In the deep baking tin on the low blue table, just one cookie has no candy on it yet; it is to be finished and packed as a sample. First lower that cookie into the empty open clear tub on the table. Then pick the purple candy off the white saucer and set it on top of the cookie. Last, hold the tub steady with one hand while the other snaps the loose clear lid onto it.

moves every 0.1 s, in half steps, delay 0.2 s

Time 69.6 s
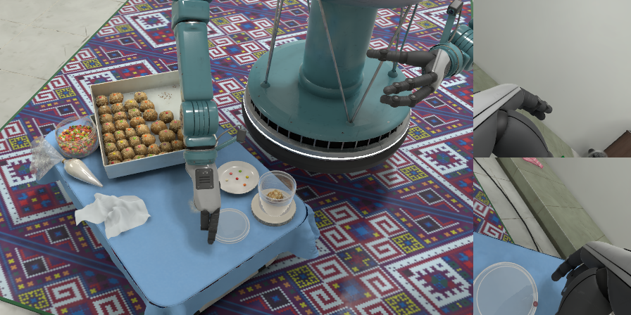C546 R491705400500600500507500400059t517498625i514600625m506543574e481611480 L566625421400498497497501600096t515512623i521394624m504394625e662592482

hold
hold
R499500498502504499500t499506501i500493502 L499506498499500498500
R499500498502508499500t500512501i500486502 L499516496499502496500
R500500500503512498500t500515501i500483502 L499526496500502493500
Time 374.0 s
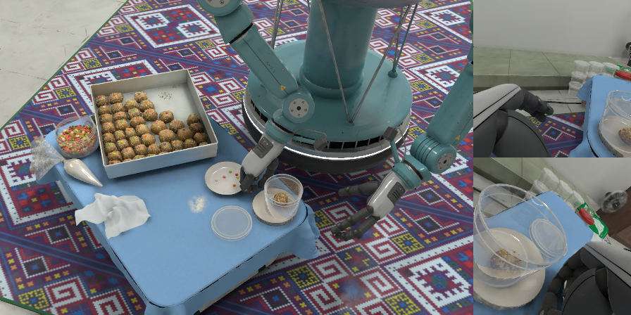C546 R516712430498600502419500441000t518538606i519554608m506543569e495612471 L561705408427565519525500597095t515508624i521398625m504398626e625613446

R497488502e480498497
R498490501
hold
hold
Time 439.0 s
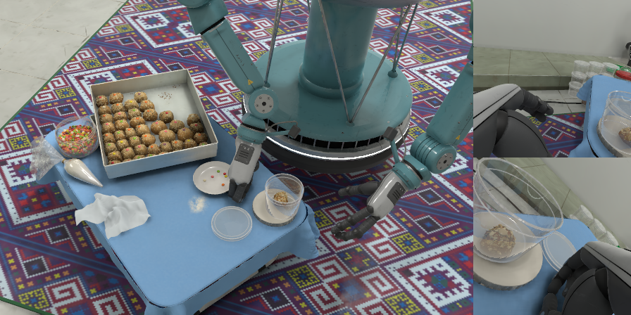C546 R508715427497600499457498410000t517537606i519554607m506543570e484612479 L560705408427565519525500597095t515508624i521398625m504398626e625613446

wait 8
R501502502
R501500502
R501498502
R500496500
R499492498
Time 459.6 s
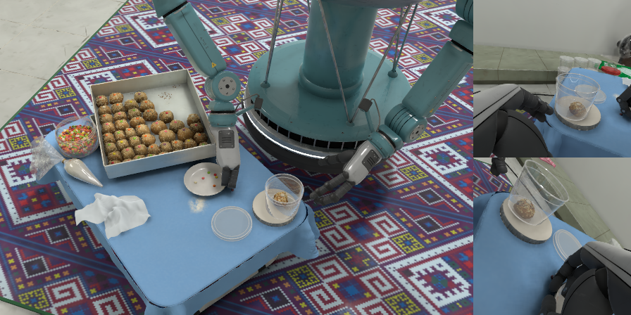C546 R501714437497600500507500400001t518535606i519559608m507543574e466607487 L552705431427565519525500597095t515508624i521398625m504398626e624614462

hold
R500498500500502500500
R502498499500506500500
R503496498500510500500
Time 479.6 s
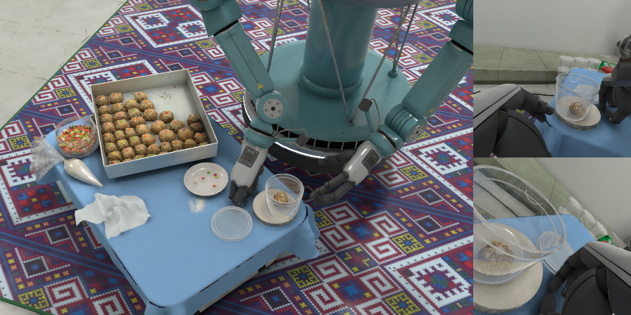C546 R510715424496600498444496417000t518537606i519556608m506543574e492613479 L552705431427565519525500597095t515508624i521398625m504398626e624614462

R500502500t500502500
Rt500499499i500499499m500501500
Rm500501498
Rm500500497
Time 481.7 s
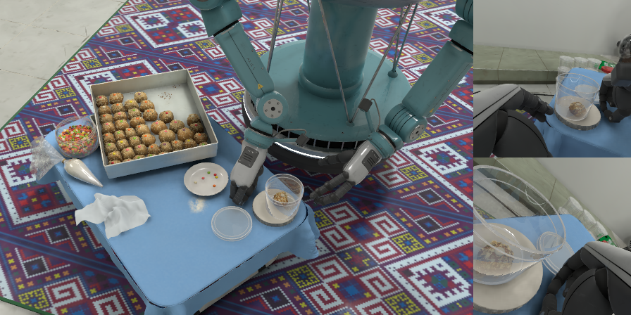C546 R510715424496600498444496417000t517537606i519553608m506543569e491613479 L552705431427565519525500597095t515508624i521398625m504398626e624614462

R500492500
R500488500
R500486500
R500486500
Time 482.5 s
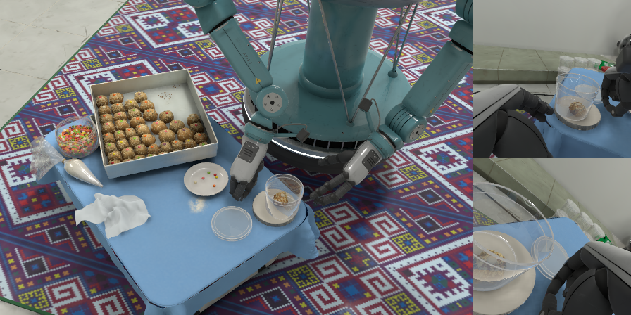C546 R510711424496600498444496417000t517537607i519553608m506543569e487613482 L552705431427565519525500597095t515508624i521398625m504398626e624614462

hold
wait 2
R502500499
R503500498500498500500
R502498496501494502500
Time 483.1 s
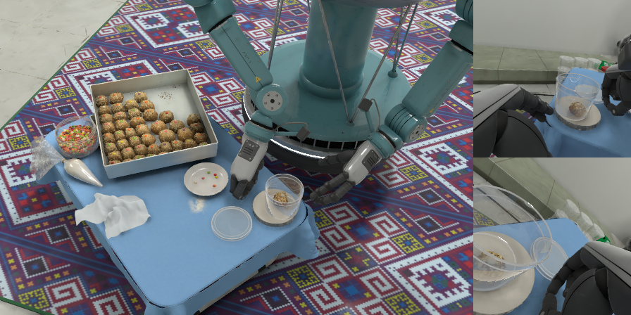C546 R510711424496600498444496417000t517537607i519553608m506543569e487613482 L552705431427565519525500597095t515508624i521398625m504398626e624614462

R504498495501492502500
R506498495502492499500
R506498495502492499500
R506500495500490500500
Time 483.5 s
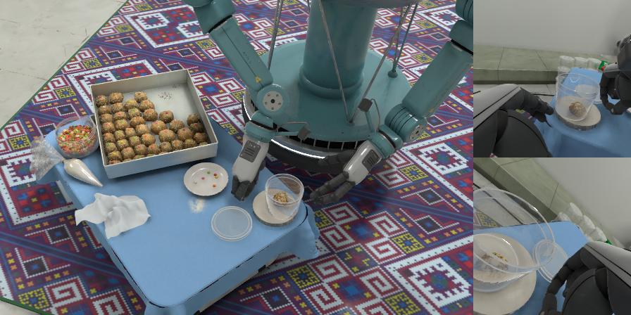C546 R511710423496600499448497415000t517537607i519553608m506543569e487613481 L552705431427565519525500597095t515508624i521398625m504398626e624614462

R508502494500490500500
R510502493502490499500
R509504491502490499500
R507504492500492500500
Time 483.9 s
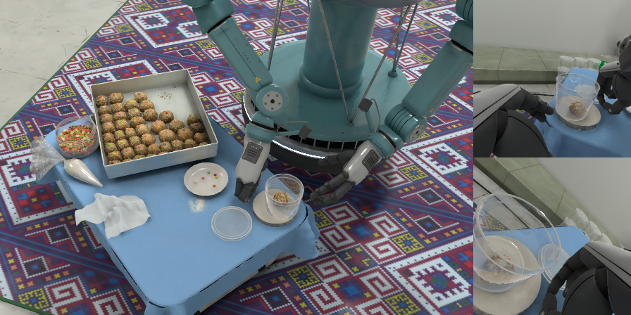C546 R512710422496600499454497411000t517537607i519553608m506543569e486613480 L552705431427565519525500597095t515508624i521398625m504398626e624614462

R506504495500494500500
R506504498
R503504498500498500500
hold
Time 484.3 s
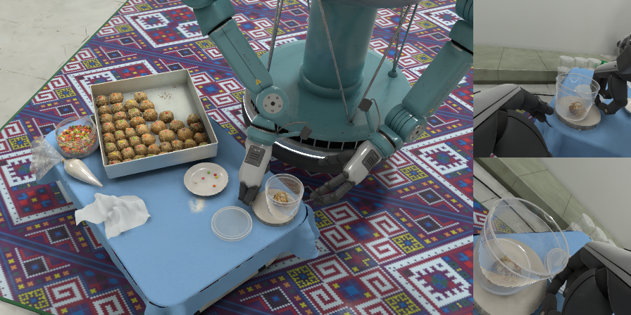C546 R514711421496600499459498409000t517537607i519553608m506543569e487613479 L552705431427565519525500597095t515508624i521398625m504398626e624614462

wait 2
R500502500
R498504501
hold
R500502500
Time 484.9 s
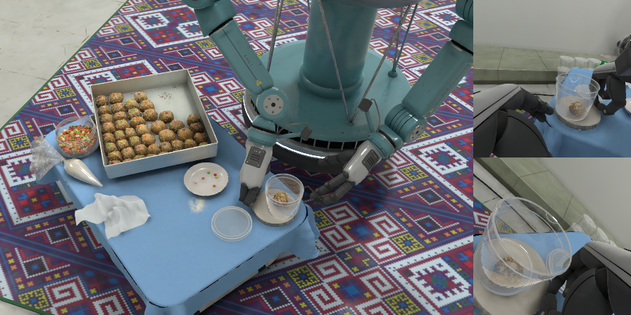C546 R514712421496600499459498409000t517537607i519553608m506543569e488613479 L552705431427565519525500597095t515508624i521398625m504398626e624614462

hold
hold
hold
hold
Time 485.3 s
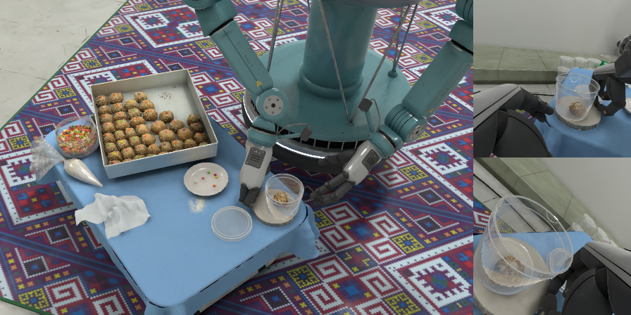C546 R514712421496600499459498409000t517537606i519553608m506543569e488613479 L552705431427565519525500597095t515508624i521398625m504398626e624614462

hold
Rt501501500i500499500
Rt499500500i500499500
Rt500499500i500501500
Rt500498500i500502500
Rt500497500i499503500
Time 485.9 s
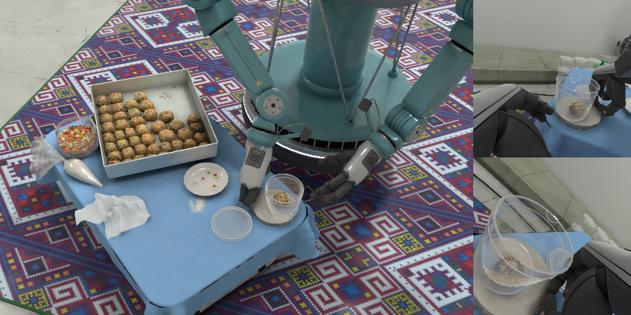C546 R514712421496600499459498409000t517537607i519553608m506543569e488613479 L552705431427565519525500597095t515508624i521398625m504398626e624614462

Rt500496500i499504500
Rt500498500i499504500
Rt501500500i499504500
Rt500501500i500502500
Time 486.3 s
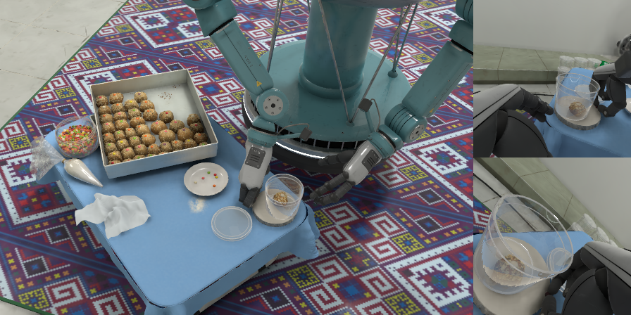C546 R514712421496600499459498409001t517534606i519556608m506543569e488613479 L552705431427565519525500597095t515508624i521398625m504398626e624614462

Ri500500501
Ri500499500
hold
hold
hold
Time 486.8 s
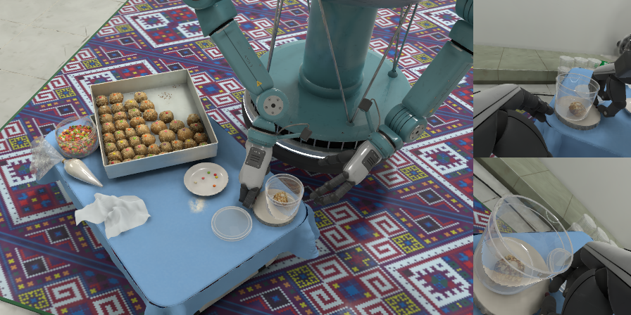C546 R514712421496600499459498409001t517534606i518558608m506543569e488613479 L552705431427565519525500597095t515508624i521398625m504398626e624614462

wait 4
R500498500
R500496500
R498494501i500502500m500500502
R500492500
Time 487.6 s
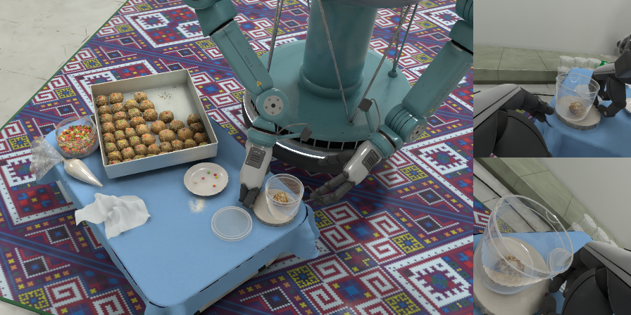C546 R514712421496600499459498409001t517534606i518558608m506543569e488613479 L552705431427565519525500597095t515508624i521398625m504398626e624614462

R500488500m500500502
R498488501m500500502
R497490502m500500502
R497492502m500500502
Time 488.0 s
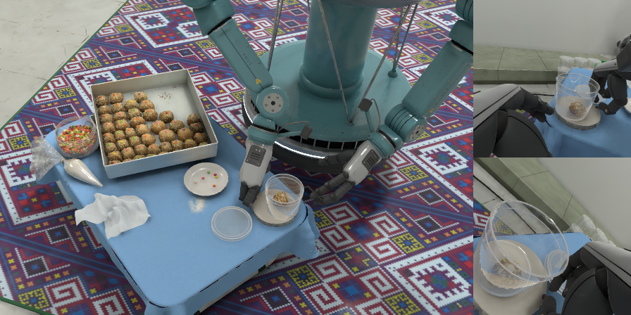C546 R514710421496600499459498409002t517535606i518559608m506543571e486612480 L552705431427565519525500597095t515508624i521398625m504398626e624614462

Rm500501502
hold
hold
R496498501500502500500
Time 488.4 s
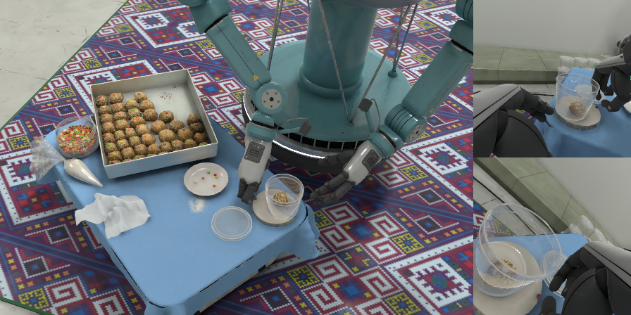C546 R513709421496600499459498409002t517534606i518560608m506544574e484612481 L552705431427565519525500597095t515508624i521398625m504398626e624614462

R493494500502506499500
R488492504503512498500e486498501
R485488506505518496500e484498502
R480486507505522496500
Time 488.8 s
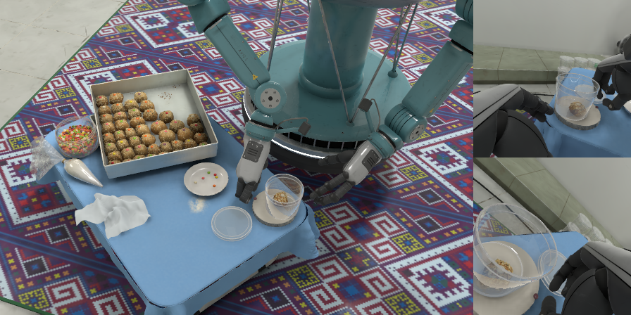C546 R512708422497600500455499411002t517534606i518560608m506544574e483612481 L552705431427565519525500597095t515508624i521398625m504398626e624614462

R477484509504524495500
R475484511504524495500
R477484509506524495500
R479484508506524495500
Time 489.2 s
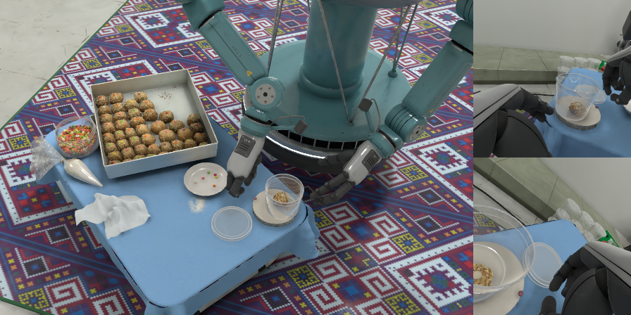C546 R507704424501600504441503420002t517535606i518560608m506544574e480612483 L552705431427565519525500597095t515508624i521398625m504398626e624614462

R482486506505520496500
R486490505503514498500
R490494503502510499500
hold
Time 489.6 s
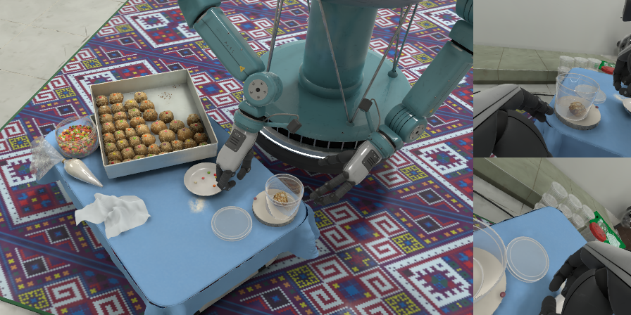C546 R504701425505600507430508429002t517535606i518560608m506544574e478611485 L552705431427565519525500597095t515508624i521398625m504398626e624614462

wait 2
Rt500499501i499501502
Rt501493508i498510511
Rt500479517i496527518
Rt502464517i497538514
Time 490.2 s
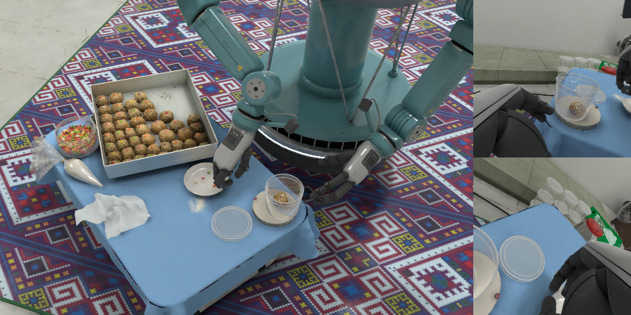C546 R503701425505600507428508431005t517533608i517562612m506544574e477611485 L552705431427565519525500597095t515508624i521398625m504398626e624614462

Rt500463509i499534504
Rt498473501i501519498
Rt497486498i501508498
hold
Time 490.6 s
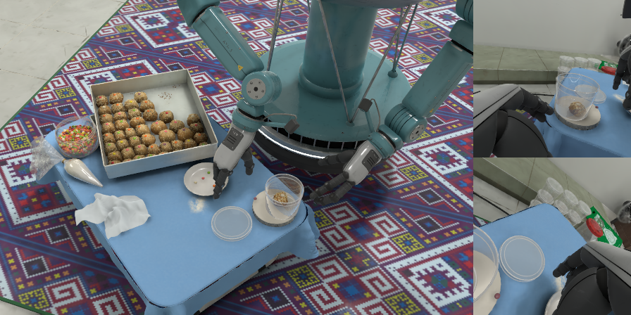C546 R503701425505600507428508431064t518494624i515601625m506544574e477611485 L552705431427565519525500597095t515508624i521398625m504398626e624614462

hold
R501500502502502499500t500501501i500498501
R500500503502504499500t500507501i500491501
R500500503502506499500t500512501i500489501
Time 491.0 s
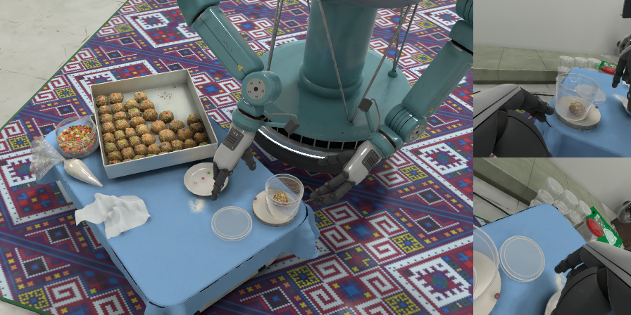C546 R503701425505600507428509431071t516488623i515605624m506544574e477611485 L552705431427565519525500597095t515508624i521398625m504398626e624614462

R498500501500508497500t500514501i500488500
R498500501502510496500i500488500
R496500501502512496500i500486500
R496500501501514494500t499502498i500486500
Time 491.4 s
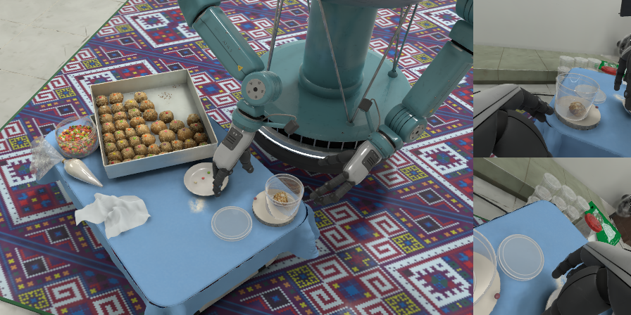C546 R503701426508599508424511435049t516503626i515590625m506544574e478611486 L552705431427565519525500597095t515508624i521398625m504398626e624614462

R497500502502516493500t499507499i500487500
R498500501502518493500t500511500i500488500e499498496
R498500501502520493500t500511500i500489500
R496500501502522493500t500511500i500489500
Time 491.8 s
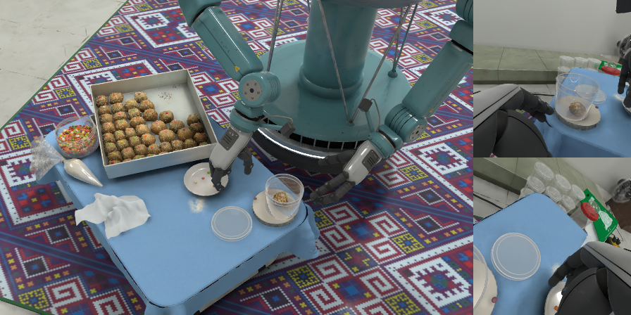C546 R503701426513599508418516445035t515509624i515574625m506544574e478612486 L552705431427565519525500597095t515508624i521398625m504398626e624614462

R497500502503524490500t500510500i500490500
R496500501503526490500t500510500i500495500
R496500501503526490500t500511500i500496500 L498500501
R498500501503526490500t500511500 L498500504500498500500
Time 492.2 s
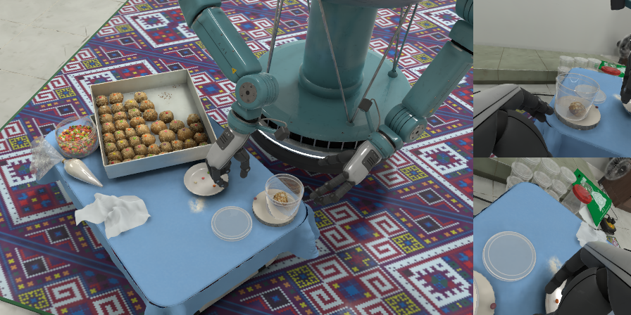C546 R502701426521598507411522460017t515522625i515562625m506544574e479612486 L552705431427565519525500597095t515508624i521398625m504398626e624614462

R498502501503526490500t501504499i501494499 L499500506
R500502500505528489500t502514495i503483494m500500498 L498500507500498500500
R500502500505528489500t500503500i500501500m500499500 L496500508
R502502499503530490500t500507499i500496499m500500499 L495500511500498500500
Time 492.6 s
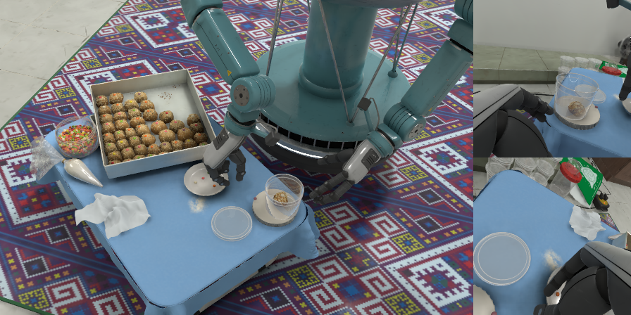C546 R502701426529596505407529479003t516532623i517555624m506544574e481612486 L552705432426565518524500597095t515508624i521398625m504398626e624614463

R503504500503528490500t500512496i501492496m500500497 L494500509500496500500
R506504498503526490500t499497501i499504501m500500501 L493498510501496502500
R508504497501524492500t499495502i498508503e507500490 L494500512
R509506496501520494500m500500502e507500490 L494500512500498500500
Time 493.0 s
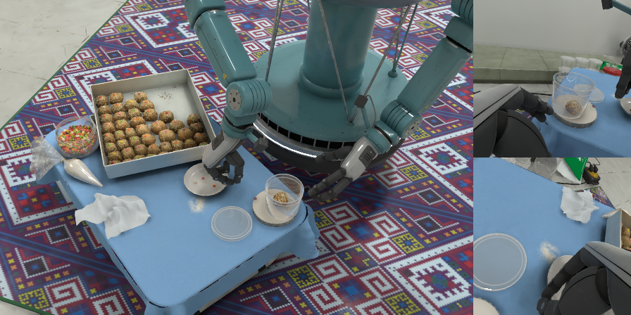C546 R503702426537593500407537499000t516539622i517551622m506544572e484613485 L550705434426565516521500598095t515508624i521398625m504398626e622613466

R509506496501516494500i499505501m500500501 L493500510500496500500
R511506495499516496500 L491498511501496502500
R511506495499516496500 L491498509501496502500
R512506496499514496500 L491500509500496500500
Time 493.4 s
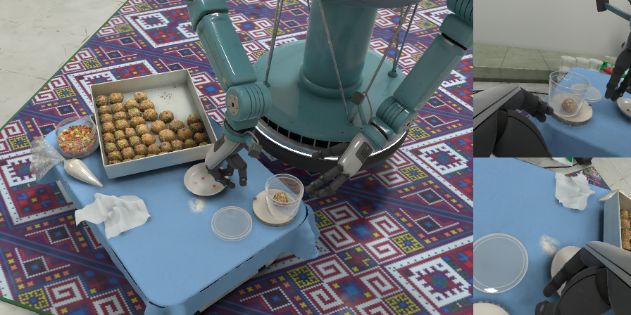C546 R505703425540591495409541512003t515533624i516560625m506544574e486613484 L549705436425565515519500598095t515508624i521398625m504398626e621613468

R514506495499514496500 L490500510500496500500
R514506495499514496500 L490500510500496503500
R511506495499512496500 L490500507500496503500
R511506495498512497500 L489500505500496500500
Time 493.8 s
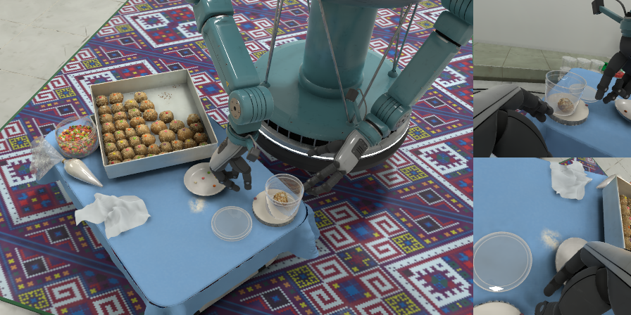C546 R508704424542590490413544521004t515533624i516560625m506544575e489613482 L547705438424564513516500599095t515508624i521398625m504398626e618613470

R511504495499510498500 L489500505500496500500
R509504496500510497500 L494502505
R508504497500508497500 L494502505500498500500
R508504497499506498500 L494500502500498500500
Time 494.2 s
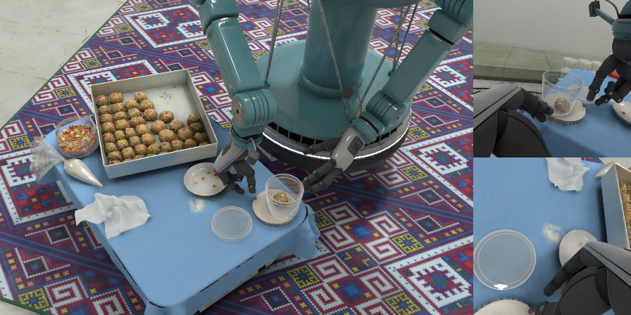C546 R510705422543589486415546528004t515533624i516560625m506544575e491613481 L545705439424564511514500599095t515508624i521398625m504398626e615613470

R506502498499504498500 L494500502
R503502498499504498500 L497500502500498500500
hold
hold
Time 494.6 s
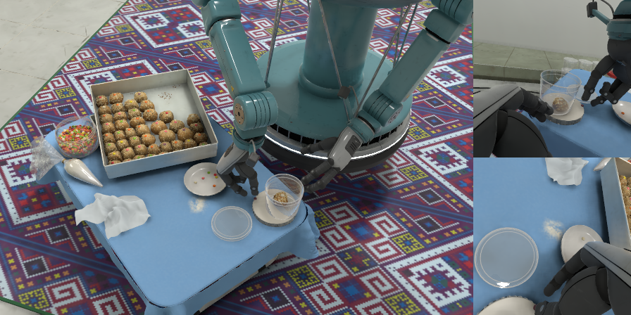C546 R511706422544588484417547530004t515533624i516560625m506544575e492613481 L544705440423564510513500599095t515508624i521398625m504398626e614613471

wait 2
R506502498501500502500t500502500i500499500
R511504495501500504500t500503500m500500498
R511506495t500502500m500500499
R508508497501500502500t500502500i500499500m500500499
